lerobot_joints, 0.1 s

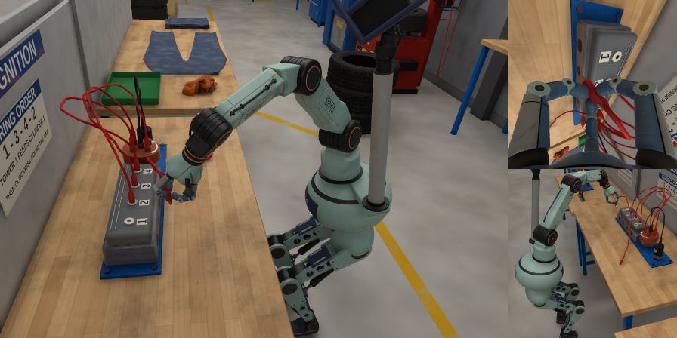R joints -40 30 66 -36 64 76, 567 316 200, 46 -18 -87, 79 -37 49, 15, tips 0 -16 130, 15 6 132, -14 6 132. Torso joints 158. Base. Camera 514 1176 834, -17 -82 -54, -98 16 6
{"j1.pos": -39.5, "j2.pos": 30.0, "j3.pos": 65.9, "j4.pos": -36.5, "j5.pos": 64.0, "j6.pos": 75.8, "grip.pos": 11, "thumb_x.pos": 0.0, "thumb_y.pos": -15.5, "thumb_z.pos": 129.7, "index_x.pos": 14.8, "index_y.pos": 6.3, "index_z.pos": 131.6, "middle_x.pos": -14.1, "middle_y.pos": 6.2, "middle_z.pos": 132.0, "t1.pos": 157.6, "forward.pos": 0.0, "left.pos": 0.0, "turn_left.pos": 0.0}

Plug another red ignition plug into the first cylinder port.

{"j1.pos": -40.2, "j2.pos": 35.7, "j3.pos": 61.4, "j4.pos": -48.1, "j5.pos": 59.5, "j6.pos": 78.0, "grip.pos": 0, "thumb_x.pos": 0.0, "thumb_y.pos": -15.2, "thumb_z.pos": 129.8, "index_x.pos": 1.8, "index_y.pos": 3.3, "index_z.pos": 122.6, "middle_x.pos": -1.1, "middle_y.pos": 5.0, "middle_z.pos": 124.0, "t1.pos": 157.6, "forward.pos": 0.2, "left.pos": 0.0, "turn_left.pos": 0.0}
